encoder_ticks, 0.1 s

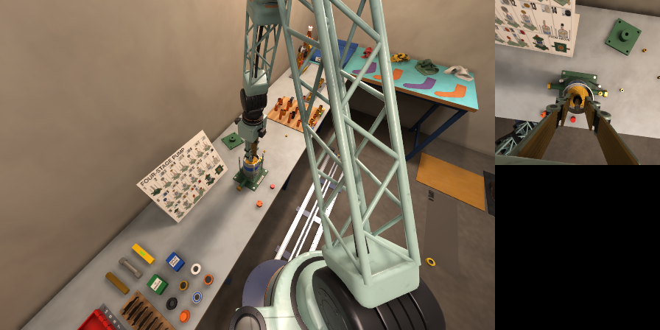R joints -15 45 122 0 13 -40, 651 163 1012, 0 0 -100, 82 -58 0, 36. Torso joints 342. Base. Head -2 55. Camera 52 207 1761, 58 -2 -82, -4 -100 0
1881,2561,3434,2051,2197,1589,36,342,0,0,2048,2023,2670

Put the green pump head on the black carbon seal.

1881,2545,3434,2050,2213,1593,36,343,0,0,2048,2024,2671
